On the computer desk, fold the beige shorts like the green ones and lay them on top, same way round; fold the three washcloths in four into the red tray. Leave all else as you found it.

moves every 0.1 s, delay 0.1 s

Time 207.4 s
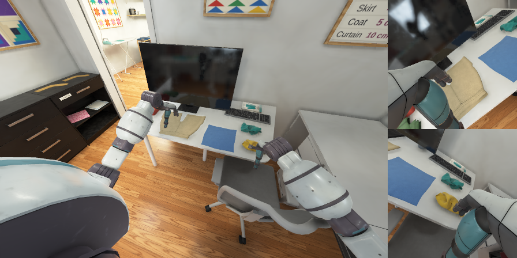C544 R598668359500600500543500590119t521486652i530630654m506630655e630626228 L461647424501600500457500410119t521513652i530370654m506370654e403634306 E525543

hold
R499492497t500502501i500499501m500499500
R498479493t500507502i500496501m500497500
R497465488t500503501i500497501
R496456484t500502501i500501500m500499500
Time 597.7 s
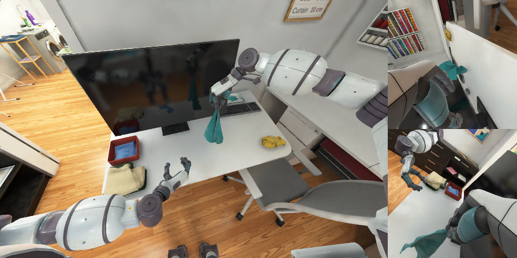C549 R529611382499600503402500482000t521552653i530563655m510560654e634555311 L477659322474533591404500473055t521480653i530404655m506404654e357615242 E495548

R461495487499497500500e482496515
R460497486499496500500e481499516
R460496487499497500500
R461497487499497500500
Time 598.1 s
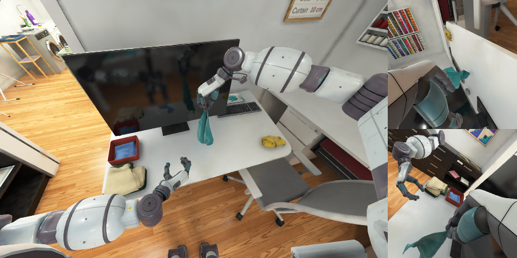C549 R513610377500600502402500478000t521552653i530563655m510560654e627554318 L477659322474533591404500473055t521480653i530404655m506404654e357615242 E495548

R462497488499497500500
R465497489499497500500
R471499491499498500500e481498512
R477500493499498500500e485497510
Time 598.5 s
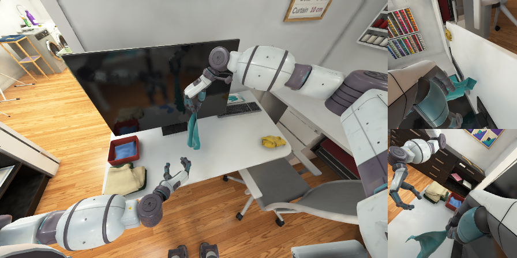C549 R499609372500600500403500475000t521552653i530563655m510560654e618554323 L477659322474533591404500473055t521480653i530404655m506404654e357615242 E495548

R487499496
hold
hold
hold
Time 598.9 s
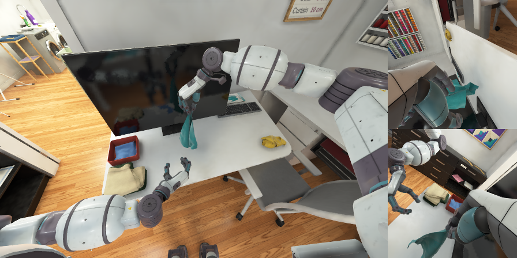C549 R496608371500600500404500474000t521552653i530563655m510560654e616553325 L477659322474533591404500473055t521480653i530404655m506404654e357615242 E495548

hold
hold
R500500501
R500499502
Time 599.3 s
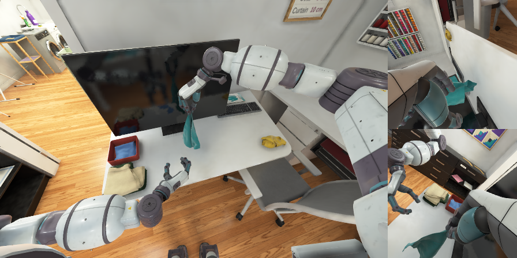C549 R496608371500600500404500474000t521552653i530563655m510560654e616553325 L477659322474533591404500473055t521480653i530404655m506404654e357615242 E495548

hold
hold
hold
hold
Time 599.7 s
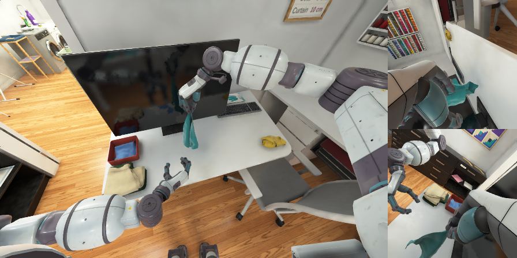C549 R496608372500600500404500474000t521552653i530563655m510560654e616553325 L477659322474533591404500473055t521480653i530404655m506404654e357615242 E495548

hold
hold
hold
hold
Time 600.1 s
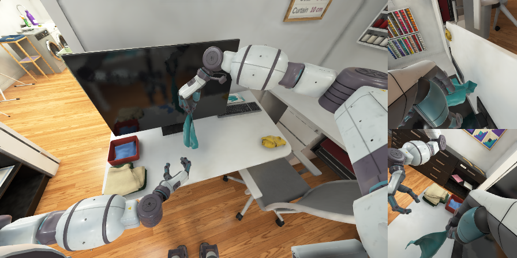C549 R496608372500600500404500474000t521552653i530563655m510560654e616553325 L477659322474533591404500473055t521480653i530404655m506404654e357615242 E495548

hold
hold
hold
hold
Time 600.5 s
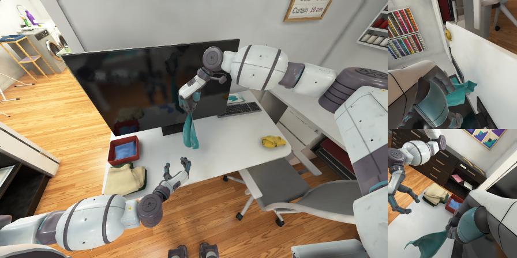C549 R496608372500600500404500474000t521552653i530563655m510560654e616553325 L477659322474533591404500473055t521480653i530404655m506404654e357615242 E495548

hold
hold
hold
hold
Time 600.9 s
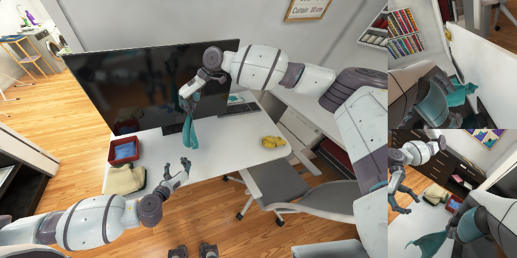C549 R496608372500600500404500474000t521552653i530563655m510560654e616553325 L477659322474533591404500473055t521480653i530404655m506404654e357615242 E495548

hold
hold
hold
hold
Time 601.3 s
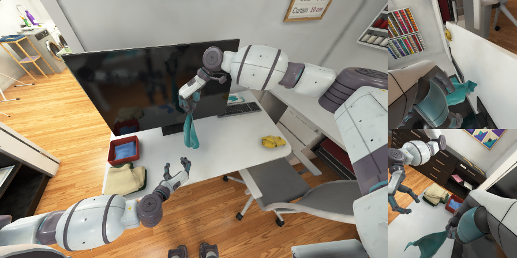C549 R496608372500600500404500474000t521552653i530563655m510560654e616553325 L477659322474533591404500473055t521480653i530404655m506404654e357615242 E495548

hold
hold
hold
hold
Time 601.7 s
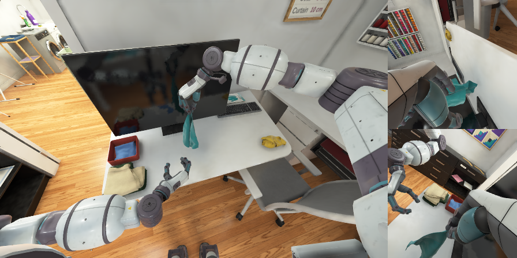C549 R496608372500600500404500474000t521552653i530563655m510560654e616553325 L477659322474533591404500473055t521480653i530404655m506404654e357615242 E495548

hold
hold
hold
hold
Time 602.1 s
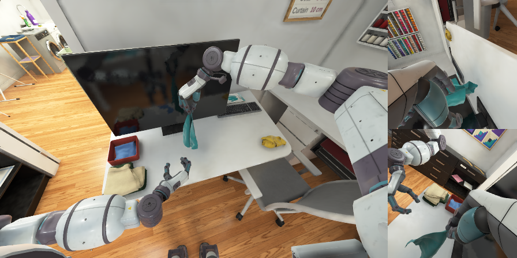C549 R496608372500600500404500474000t521552653i530563655m510560654e616553325 L477659322474533591404500473055t521480653i530404655m506404654e357615242 E495548

hold
hold
hold
hold
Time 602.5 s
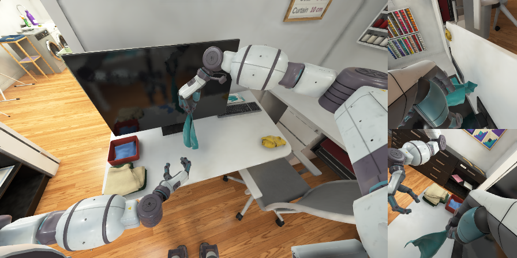C549 R496608372500600500404500474000t521552653i530563655m510560654e616553325 L477659322474533591404500473055t521480653i530404655m506404654e357615242 E495548

hold
hold
hold
hold
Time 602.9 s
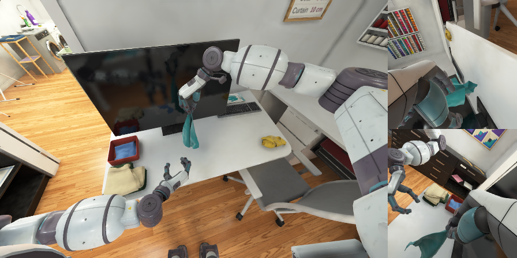C549 R496608372500600500404500474000t521552653i530563655m510560654e616553325 L477659322474533591404500473055t521480653i530404655m506404654e357615242 E495548

hold
hold
hold
hold
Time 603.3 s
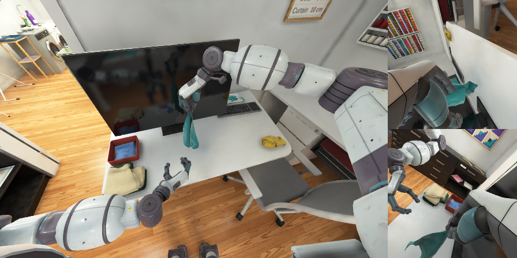C549 R496608372500600500404500474000t521552653i530563655m510560654e616553325 L477659322474533591404500473055t521480653i530404655m506404654e357615242 E495548

hold
hold
hold
hold
R500500500500502500500 L501500501
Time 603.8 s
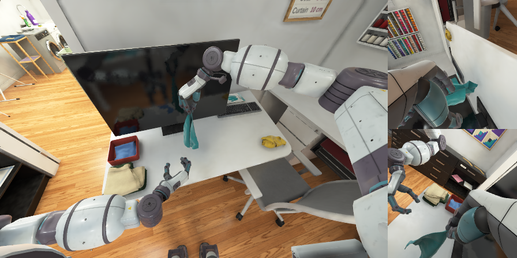C549 R496608372500600500404500474000t521552653i530563655m510560654e616553325 L477659322474533591404500473055t521480653i530404655m506404654e357615242 E495548

R500500500500505500500 L502501501
R500500500500507500500 L504501502501500500500
R500500500500508500500 L505502503
R500500500500510500500 L505502504501500500500
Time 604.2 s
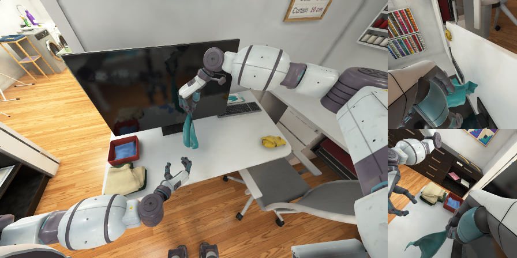C549 R496608372500600500402500482000t521552653i530563655m510560654e617553324 L479659323474533591404500473055t521480653i530404655m506404654e358616243 E495548

R500500500500511500500 L504503504
R500500500500511500500 L505503503501500500500
R500500500500511500500 L505502503m500501500
R500500500500511500500 L506502504501500500500
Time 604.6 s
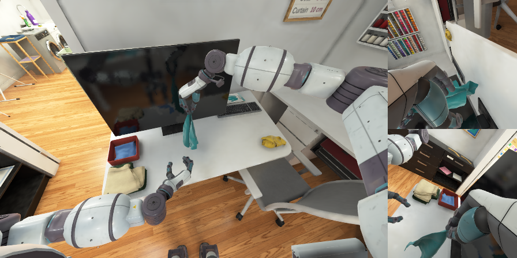C549 R496608372500600499400500498000t521552654i530563655m510560654e620552322 L481660325474532591404500473055t521480653i530404655m506404654e360618244 E495548

R500500500500511500500e507492496 L505502504
R500500499500511500500 L505503504501500501500
R500500499501511500500 L505502504e505502507
R500500500501511500500 L506502504501500500500
